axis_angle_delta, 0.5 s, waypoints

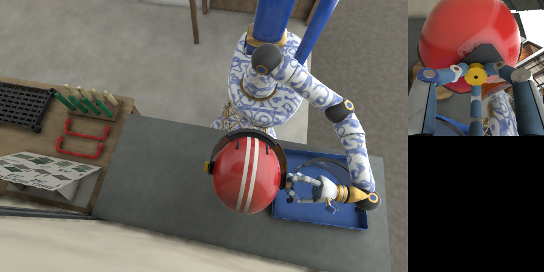R 477 141 205, -3 -100 -1, -94 2 34, 27, tips 0 -22 145, 18 11 145, -19 11 145. Base. Camera 665 -84 1012, -35 -11 -93, -20 98 -4

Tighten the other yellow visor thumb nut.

position: 0.1 0.0 0.0; rotation: 0.02 1.00 0.01 11.2; gripper: 3.2; thumb: 0.0 -0.3 0.0; index: 0.3 0.2 0.1; middle: -0.2 0.2 0.0
base: 0.0 0.0 0.0
